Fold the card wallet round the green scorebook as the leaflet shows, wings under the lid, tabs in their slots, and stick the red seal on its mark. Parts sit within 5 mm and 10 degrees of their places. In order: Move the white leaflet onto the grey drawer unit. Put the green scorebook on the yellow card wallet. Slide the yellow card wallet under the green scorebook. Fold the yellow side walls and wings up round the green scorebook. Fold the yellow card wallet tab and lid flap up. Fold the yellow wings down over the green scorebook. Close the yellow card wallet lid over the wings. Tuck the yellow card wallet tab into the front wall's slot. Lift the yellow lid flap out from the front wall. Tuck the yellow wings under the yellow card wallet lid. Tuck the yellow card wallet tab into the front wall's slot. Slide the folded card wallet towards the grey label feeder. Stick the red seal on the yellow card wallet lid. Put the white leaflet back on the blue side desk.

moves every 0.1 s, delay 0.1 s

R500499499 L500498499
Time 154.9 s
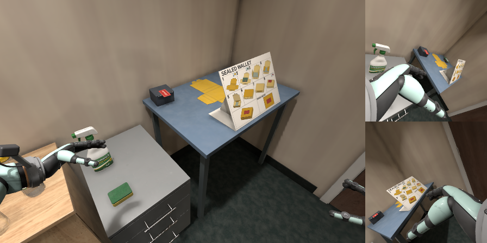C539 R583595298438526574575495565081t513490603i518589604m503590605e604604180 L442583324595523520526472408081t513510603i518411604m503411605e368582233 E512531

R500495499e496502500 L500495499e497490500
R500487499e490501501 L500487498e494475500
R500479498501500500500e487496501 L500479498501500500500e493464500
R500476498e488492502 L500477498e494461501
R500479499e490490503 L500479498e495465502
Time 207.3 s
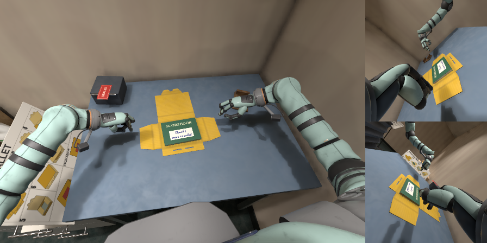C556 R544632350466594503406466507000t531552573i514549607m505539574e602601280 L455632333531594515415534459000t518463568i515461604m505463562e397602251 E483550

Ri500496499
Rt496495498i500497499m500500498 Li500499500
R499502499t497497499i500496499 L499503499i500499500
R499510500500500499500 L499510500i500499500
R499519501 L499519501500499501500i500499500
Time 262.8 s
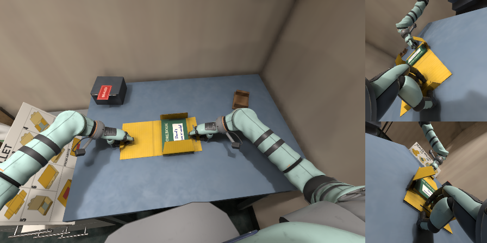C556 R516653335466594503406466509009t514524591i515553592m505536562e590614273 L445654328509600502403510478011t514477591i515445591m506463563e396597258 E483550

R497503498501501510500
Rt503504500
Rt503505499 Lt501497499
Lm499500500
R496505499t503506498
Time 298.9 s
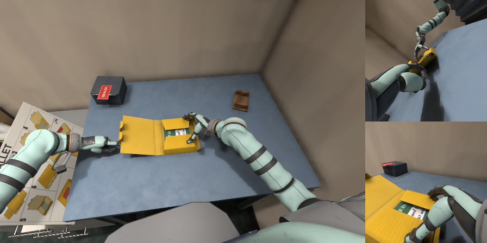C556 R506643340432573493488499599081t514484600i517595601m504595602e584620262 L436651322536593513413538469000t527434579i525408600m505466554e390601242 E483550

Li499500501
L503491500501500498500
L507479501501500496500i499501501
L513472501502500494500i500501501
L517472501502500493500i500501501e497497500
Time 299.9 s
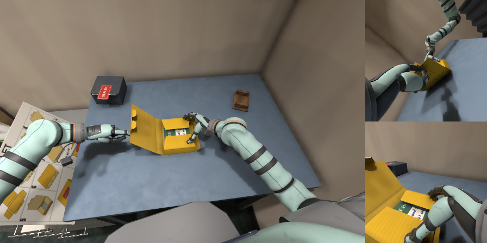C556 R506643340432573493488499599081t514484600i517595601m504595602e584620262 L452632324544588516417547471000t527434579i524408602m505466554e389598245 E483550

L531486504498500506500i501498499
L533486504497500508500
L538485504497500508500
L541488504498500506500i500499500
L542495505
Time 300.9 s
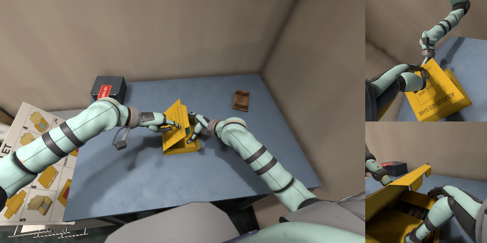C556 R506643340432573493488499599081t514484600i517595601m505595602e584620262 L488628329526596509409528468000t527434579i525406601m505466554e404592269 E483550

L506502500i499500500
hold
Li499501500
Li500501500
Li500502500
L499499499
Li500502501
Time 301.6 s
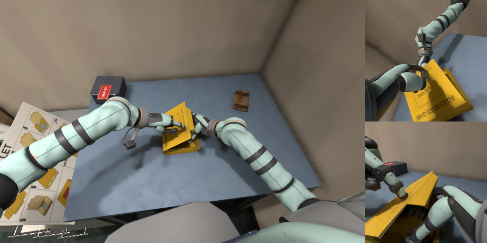C556 R506643340432573493488499599081t514484600i517595601m505595602e584620262 L490629329523597509408525468000t527434579i524407601m505466554e405592270 E483550

L499499498i500502501
hold
L500499499i501501500
Li501500500
R500498500 Li501500500
R502494500t498498499i500502499m499502499
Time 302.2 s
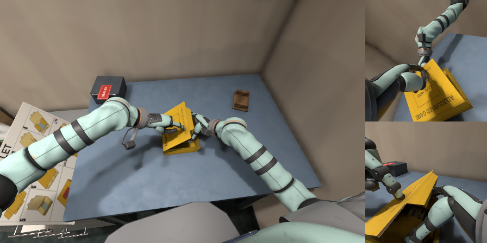C556 R506643340432573493488499599081t514484600i517595601m505595602e584620262 L490629329523597509409525468000t527434579i524409602m505466554e405592270 E483550

R505490501t499496498i500503498m499504498
R509489501t499495498i500504498m499504498
R512489500t499497498m500503498
R517491499
R521494499m500501499 Li500499500
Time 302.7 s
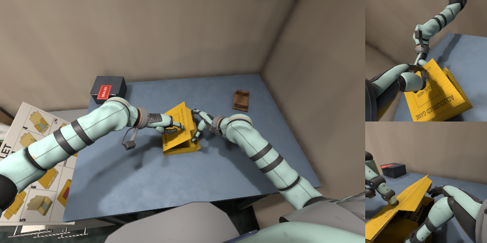C556 R511639341432573493488499599081t512480598i518599599m504599600e589617262 L490629329523597509408525468000t527434579i525409602m505466554e405592269 E483550

R526499500t501499500
R526502499t501502501i500496502m500496502 L500500499i499499500
R517503498500502498500t500504502i500497502m500498501 L501505499i499499500
R507503498501505497500t500512504i500492503m500496501 L502510499
R503503497501506497500t500503502i500496503m500496503 L501513500
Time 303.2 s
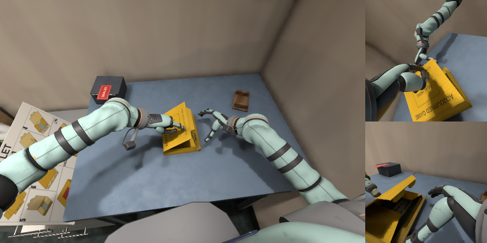C556 R522640341433574495491499600081t513482599i517596600m504598600e595614259 L490631329523597509408525468000t527434579i524407602m505466554e405593269 E483550

R502503496500505496500t500504503i500497503m500493505 L500513499
R502503496500505496500t500504503i500496503m500497503 L499512498
R502503496501505496500i500492503m500495502 L498511499
R502503496501505496500t500506502i500493502m500494501 L498506499
R501502496500506496500i500496501m500491501
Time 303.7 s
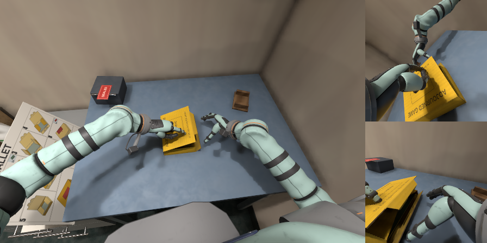C556 R524642340438579502501498600081t513490603i517587605m504591605e591617253 L490638329523597509408525468000t527434579i524406602m505466554e407596268 E483550

R501500496500506496500i500495500m500496500 Li500502500
R501500496500505497500i500496500m500495500
R500499497t500505501i500498500m500499500 Li501502501
Rt500511502i500495501m500496500
Rt500502500i500499500m500498500
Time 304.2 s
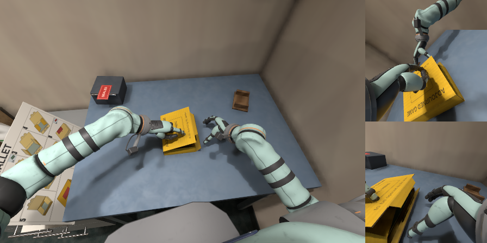C556 R525643338443582506509498600074t513496605i517581605m504583605e587619250 L490639329523597509408525468000t527434579i524407602m505466554e407596268 E483550

Rt500503500i500497500m500498500
R500499499501500499500t500511500i500492500m500495500 Li500500499
Rt501523500i500485500m500491500 Lt500507508i498500500m500500501
R500498499500500500500t501522499i500487500m500492500 Lt497528522i496501501m500499503
Rt501516498 Lt492552526i493503502m500498506
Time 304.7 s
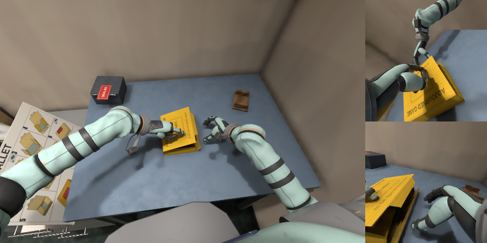C556 R525643338443582507509497600045t513514606i517568606m504575605e587619250 L490639329523597509408525468000t527438584i524407602m505466554e407596268 E483550

Lt489564516i491504502m501499506
Rt500503499 Lt488550504m501499505
R499499499 Lt492529497m500499503
Rt500499500 Lt495513497i497502501
Lt498506498m500499501
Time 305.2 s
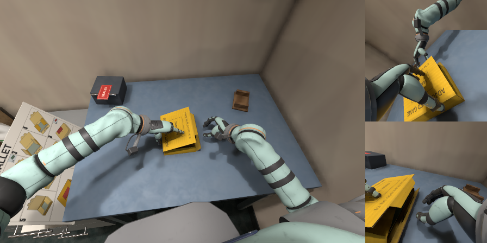C556 R525643338443582507509498600030t514525604i517563606m504572605e587619250 L490639329523597509408525468057t514506604i514410604m505464562e407596268 E483550

Li498502500
Rt499489501i500502500m500493500
Rt499483501i500507500m500499500
Rt499480500i500513500m500506500 L500499499
Rt500482500i500515500m500512500
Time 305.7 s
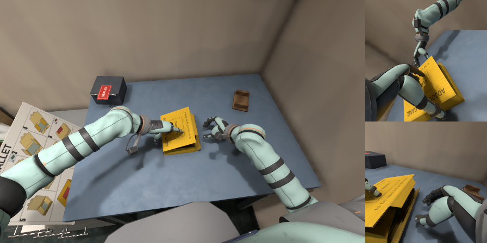C556 R525643338443582507509498600043t513513605i517568606m504569605e587619250 L490639329523597509408525468060t513510603i512411603m505463562e407596268 E483550

hold
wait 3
Li500502500
Li501503500
R500498499 Li501504501
Li501504501
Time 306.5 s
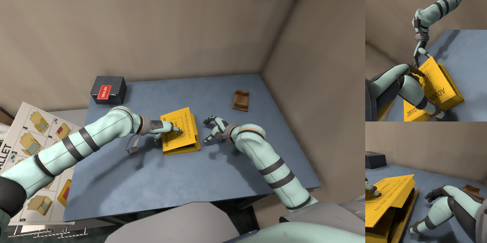C556 R525643338443582507509498600070t513498605i517581606m504580605e587619250 L490639329523597509408525468059t513510603i513414604m505463562e407596268 E483550

R500498499 Li501506502
Li501506502
Li500506502
Li500506501
R499501498501501500500 L501499499500500499500i500505501
R498508496504503499500 L502501497501500497500
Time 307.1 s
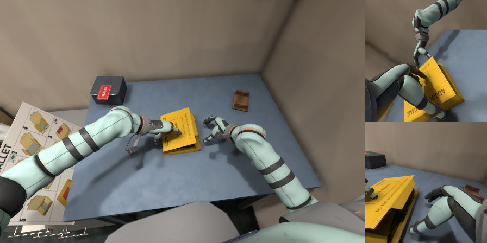C556 R525643338443582507509497600070t513498605i517581606m504580605e587620249 L490639329523597509409525468056t513511603i513421606m505463562e407597267 E483550

R495512495506505499500 L503503496502500494500
R489506494505507499500 L501505496503501490500
R485499495503509499500 L499506498504500490500
R484497496502508499500 L500505499i500499500
R486497497501506500500e479504493 L503503500
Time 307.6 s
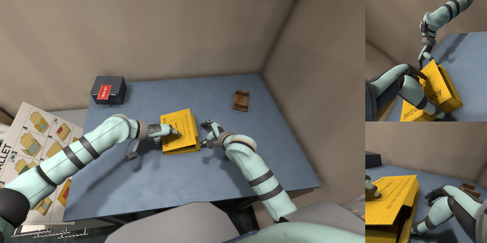C556 R520647337446582520521490597070t512498605i517581606m504580605e573624240 L491641328536592513413538469055t513511603i513423606m505463562e408603262 E483550

R493497498 L504502500499500503500
L504502500498500506500i501498500
Rt503499499 L504502500497500508500t501498501
L503502500497500508500i500498499
Rt504499499 L502501500498500506500t501496501i500498499
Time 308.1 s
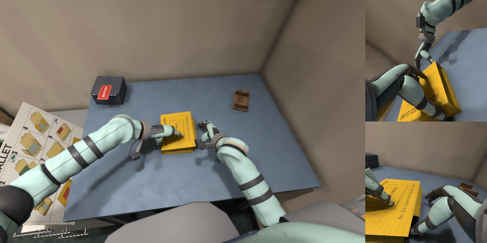C556 R517646336447582522524490596070t510498604i517581606m504580605e571624240 L492643328528596510410529468058t512513602i514421606m505463562e410600266 E483550

L501500499499500504500
Rt505499500 L501499499t501495502i500498500
hold
Rt505499501 Li499500500
hold
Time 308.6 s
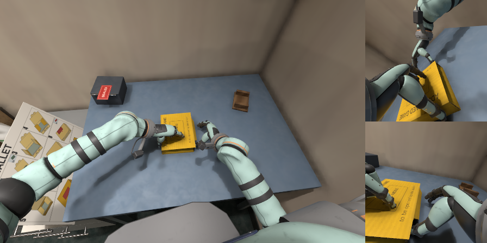C556 R517646336447582522524490597070t511498604i517581606m504580605e571624240 L493644328523597508408524468058t512512603i514419606m505463562e410599267 E483550

R499499499t505499501 Lt502495501
R498499499 Lt502494501
R495498499502498500500t506498500e503500502 L500499499500500499500i500501500
R492498499504496499500e509499506 L500498499500500498500
R493499499501493500500 Lt502494501
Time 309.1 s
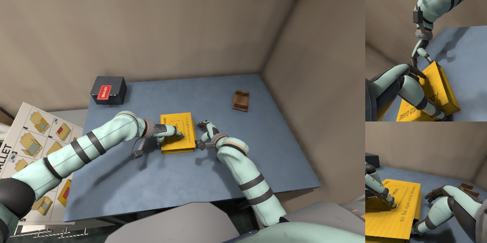C556 R517646336447582522521488597069t511499605i517581606m504580605e574624241 L492644328523597508408525468057t512511603i513420606m505463562e410599267 E483550

R494501501497492501500
R495502501495492501500t509497500 Lt503493502i500502501
R495502501494493501500
R496501500495496501500t510496499 L503498499t503493501
R497500499497498501500t510496499i501499499 L502499499500500500500t502493501i500499499
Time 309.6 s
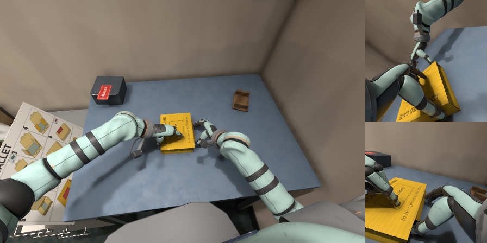C556 R515647337444582509507494600069t510499605i517582606m504580605e581622250 L492644328524597508409525468057t513512602i513421606m505463562e410599267 E483550

R497500499497499501500t504501500i501498500m500499500 L502499499500500501500i500496499
R497500499497500501500t503506501i501494501m500498500 Lt500495500i500493498
R497501499497500501500t502504501i501494501 Lt500495501i500492499
R497501499497499500500t503502501i501494501m499500500 L503498499500500501500i500494499
R497501499497499500500t503500500i500495501m500501500 L503499500t500495501
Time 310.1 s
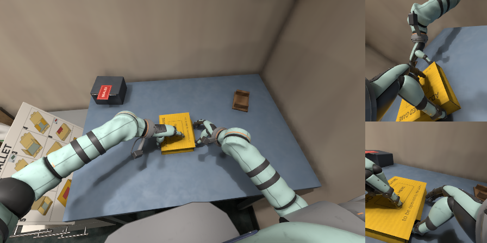C556 R515647337443582505506498600067t509502605i517583605m504579605e582621253 L492644328522597508408523468061t514511602i513413604m505463562e410598268 E483550

R497501499497500500500t503499500i500496501 L502499500500500501500t499494501i500499500
R498501499497500500500t504498500 L502499499500500502500t498494501
R497501498498499500500i501496501 L502499500500500502500t497494501
R497501498498497500500 L502499500501500501500
R497502499t504497500i501496501m500501500 L502498500501500501500
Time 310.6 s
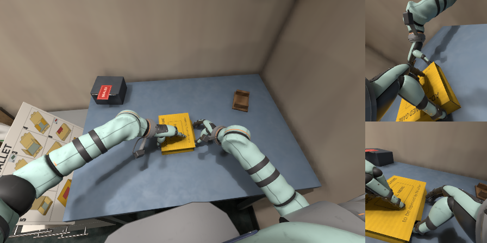C556 R514647337443582502505502600067t509502605i517584605m504580605e582621254 L492645329518598508407519468062t515511602i513411604m505463562e411597269 E483550

R497502499498498500500 L502498500t497494501
hold
Lt496494501
R497502498499499500500
hold
Rt503497500 Lt496494500
hold
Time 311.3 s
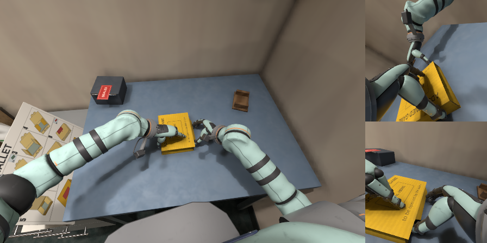C556 R514647337443582500503502600069t510501605i517585604m504580605e583621255 L492645328517598508407518468061t514511602i513411604m505463562e411597269 E483550

Lt496494501
Lt496494501
Rt503499500
Rt503500500i501494501m500499500 Lt496493501
Lt496493501
hold
Lt496493501
Rt503499500
Ri501494501m500501500
Rt503498500
hold
hold
R497501498
Ri501495502
hold
hold
Lt497492501
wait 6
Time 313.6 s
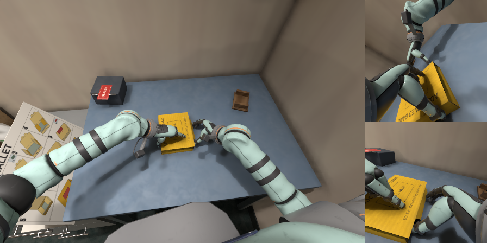C556 R514647337443582500503502600069t510501605i517586604m504580605e583621255 L492645328517598508407518468061t512511602i513411604m505463562e411597269 E483550

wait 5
Lt498493502
hold
Lt498493501
hold
Lt498494500
hold
hold
hold
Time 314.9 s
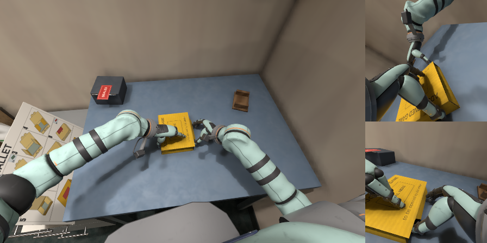C556 R514647337443582500503502600069t510501605i517586604m504580605e583621255 L492645328517598508407518468061t513511602i513411604m505463562e411597269 E483550

hold
hold
Lt498495501
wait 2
R499501497500504500500 L502498500500500499500t498494501
R501500497501508500500 L502497499500500498500
R501500497502510500500t503498500i500495501 L501496499501500496500
R501499496503510500500 L500496499501500494500
R500498496505508499500i500498500 L500496499501500494500t502495501
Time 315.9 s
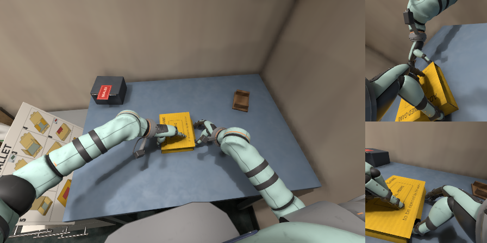C556 R515647337443582508515500599068t508501604i518581606m504580605e578623248 L492644328520598508408522468060t510510602i513411604m505463562e410598268 E483550

R499498497507505498500t505497500i500500499 L500496499501500495500
R498497498508501499500t506496500 L501497499501500496500t503496501
R498497498509499499500t508496500i500501500 Lt504496501
R498498498506499499500t509496500
Rt509496500 Lt505496501
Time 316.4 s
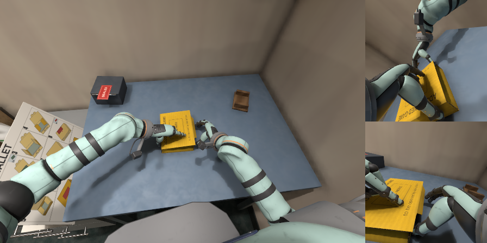C556 R516646336446581521518487598069t508500604i518581605m504580605e577623243 L492643329526596510409528469060t510510602i513411604m505463562e410599266 E483550

Rt510496500
Rt511496500 Lt505496501
Rt512496500
hold
Rt513496500 Lt504495501
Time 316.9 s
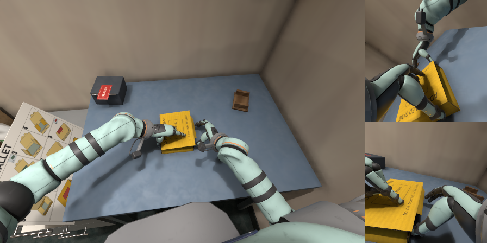C556 R516646336446582521517486598070t509498604i518581605m504580605e577623243 L492643329526596510409528469061t512511602i513411604m505463562e410599266 E483550

Lt504495501
Rt514497499
hold
Rt514498499
Rt514499500
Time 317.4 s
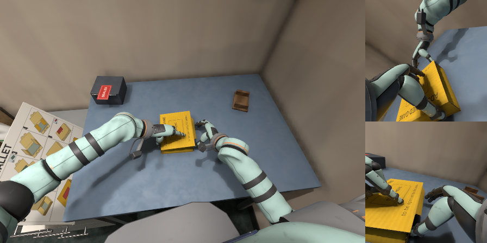C556 R516646336446582521517486598072t510496604i518581605m504580605e577623243 L492643328526596510409528469062t513512602i513411604m505463562e410599266 E483550

Rt515500500
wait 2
R497498499t515501500
Rt516501500
hold
Rt516501500
Rt516501500
hold
Rt516502500
hold
Lt504494501
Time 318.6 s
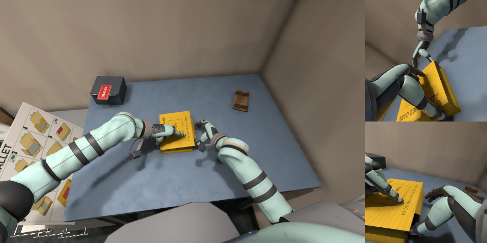C556 R516646336446582521517486598071t512498604i518581605m504580605e577623243 L492643329526596510409528469062t513512602i513411604m505463562e410599266 E483550

Rt516501500
hold
Rt517501499
R497498499501500501500 L503498498500499500500
R496498500501498501500 L503499498500500501500
R495499500499497501500 L503499498500500501500
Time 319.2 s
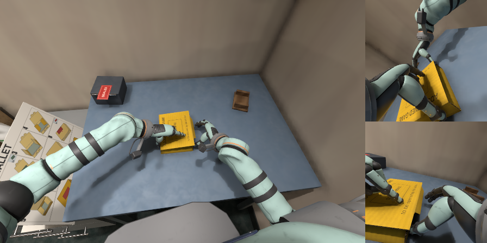C556 R516646336446582521515485598070t513499604i518581605m504580605e579623244 L492643328525596510409527469062t513512602i513411604m505463562e410599267 E483550

R495499500498496501500
R495499501497495501500 L503499499499500500500t504493502
R495499500497496501500t515500500
R496499500497498501500 L504498499500499500500
R496499500497499501500
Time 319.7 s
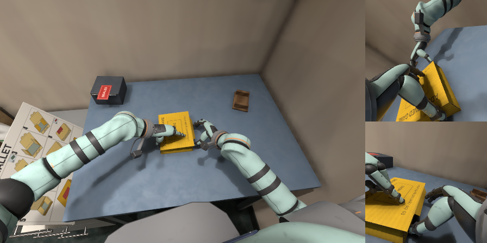C556 R515647336445582512506489599070t514498605i518581605m504580605e583621250 L492644328523597509408525469064t513514601i513411604m505463562e410598267 E483550

R496499499497500501500 L503499498500500500500t504491502
R497499499497500501500t513500499 L503499498500500501500
R497499499497500501500 Lt503491502
R496499499497500501500 Lt503491502
R496499500497501501500 L503499499500500500500
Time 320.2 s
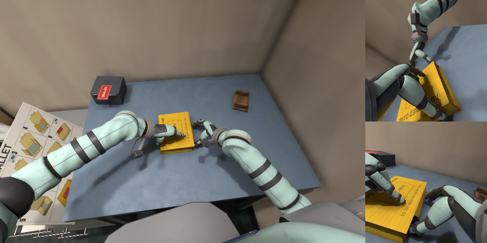C556 R515647337444583506503494600070t514499604i518581605m504580605e585620253 L492644328521597509408523469063t513513602i513411604m505463562e410598268 E483550

R497499499497501501500t512499500
R497499499497500501500i500499500 L503499499500499500500t502491502
R496499499497500501500 L503499499500499501500
R496499499497501501500i501499500 L503499498500500501500
R496499499497500501500t512498499 L503499498500500501500
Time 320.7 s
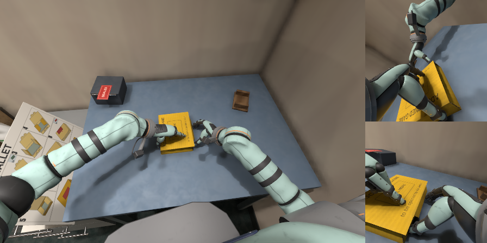C556 R514648337444583502502499600069t514499605i517581605m504580605e585620255 L492644328519598509407520468063t514513602i513411604m505463562e410597268 E483550

R496498499497500501500 L503499499500500502500
R497498499t512498499 L504500499500500502500t501491502
R496498499499499501500 L503500499500500502500
R495498499499497500500t511498499 L503500499
L503500499499499501500
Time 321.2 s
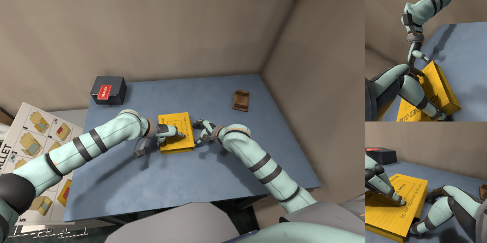C556 R514648337444582497499503600070t514499604i517581605m504580605e586619258 L492644328515598509407517469063t514513602i512410603m505463562e411597269 E483550

R496497498499500501500i503499500 Lt500490502i501501501
Rt510497500
Li501502501
Ri503498501 Lt499490502
Rt510496499
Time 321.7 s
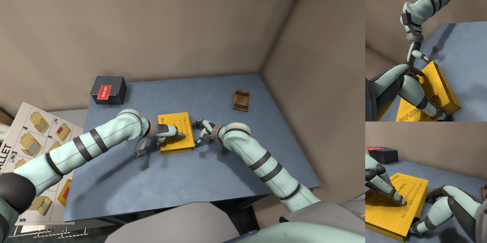C556 R514648337444583496498504600069t514499605i517582605m504580605e587619258 L492645328515599508407517468063t514513602i512410603m505463562e411597270 E483550

hold
Rt510495499i504498501 Lt499490502i502503501
Ri504497501
Rt509495499 Lt498490502
Rt509495499
hold
Rt509495499 Li501504502
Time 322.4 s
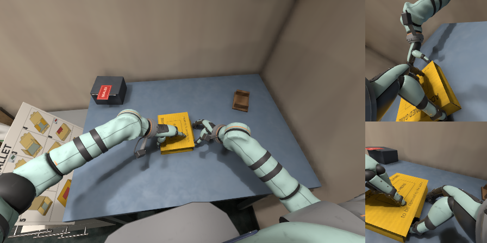C556 R514648337444583496499504600070t514499605i517581606m504580605e586619258 L492645328515599508407517467063t514513602i513410603m505463562e411597269 E483550

hold
Rt508494499 Lt497490502
hold
Li501504501
Ri504497500
R496498498
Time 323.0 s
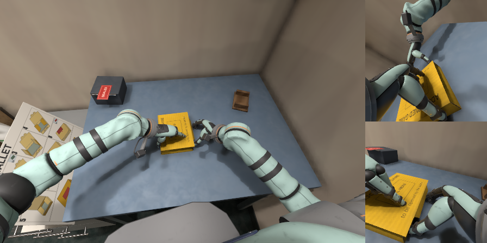C556 R514648337444583496499504600071t514497605i518581605m504580605e586619258 L492645328515599508407517467063t513513602i513410603m505463562e411597269 E483550

Rt507495499
hold
Lt497489502i502505502
Rt506496499
Li502506502
L503500499500501501500i502507502
Ri503499501 Li501508502
Rt505497500 Li501509502
